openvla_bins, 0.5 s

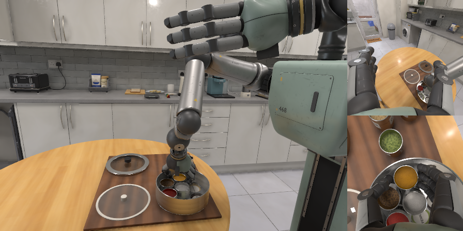R 22 247 787, 3 74 68, 99 7 -11, 60, tips 0 -38 145, 23 34 146, 0 40 147, -23 35 146. L 39 -133 353, -88 8 47, 44 -21 87, 126, tips 0 76 145, 23 -74 147, 0 -74 147, -23 -74 147. Base. Camera 1249, 3 -97 -26

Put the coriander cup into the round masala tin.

128 71 122 128 147 133 124 128 127 128 128 131 128 128 126 128 128 130 128 128 128 128 128 128 128 255 128 128 128 128 128 128 128 128 128 128 128 128 128 128 128
